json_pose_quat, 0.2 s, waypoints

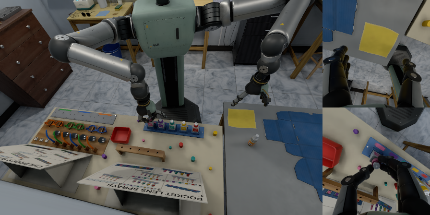R 461 -117 857, -1 0 -100, -42 91 0, 13, tips 0 -14 144, 23 12 146, 0 16 146, -23 82 143. L 419 393 890, -1 0 -100, 4 -100 0, 126, tips 0 76 145, 23 -74 147, 0 -74 147, -23 -74 147. Base. Camera 916 24 1557, -60 -9 -79, 1 99 -12
{"right": {"position": [0.461, -0.117, 0.857], "rotation": [0.002, 0.214, -0.977, -0.002], "gripper": 0.013, "thumb": [0.000, -0.014, 0.144], "index": [0.023, 0.012, 0.146], "middle": [0.000, 0.016, 0.146], "ring": [-0.023, 0.082, 0.143]}, "left": {"position": [0.419, 0.393, 0.890], "rotation": [0.002, -1.000, -0.022, 0.003], "gripper": 0.126, "thumb": [0.000, 0.076, 0.145], "index": [0.023, -0.074, 0.147], "middle": [0.000, -0.074, 0.147], "ring": [-0.023, -0.074, 0.147]}, "base": [0.000, 0.000, 0.000]}

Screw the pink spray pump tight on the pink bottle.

{"right": {"position": [0.462, -0.121, 0.857], "rotation": [0.001, -0.046, -0.999, 0.002], "gripper": 0.000, "thumb": [0.000, -0.007, 0.141], "index": [0.023, 0.007, 0.144], "middle": [0.000, 0.011, 0.144], "ring": [-0.023, 0.079, 0.145]}, "left": {"position": [0.418, 0.393, 0.890]}}
